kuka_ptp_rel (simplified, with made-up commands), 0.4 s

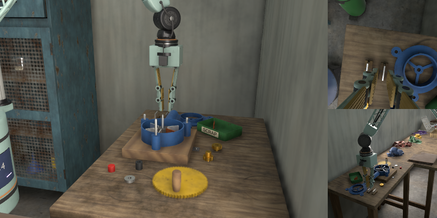R joints -33 35 111 0 34 -57, 622 389 65, 0 0 -100, 100 0 0, 22. Torso joints 30. Base. Camera 877 -734 407, -22 93 -30, 97 23 1

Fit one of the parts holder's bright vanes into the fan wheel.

PTP_REL {A1 0.08, A2 1.10, A3 0.01, A4 0.00, A5 -1.12, A6 -0.08}
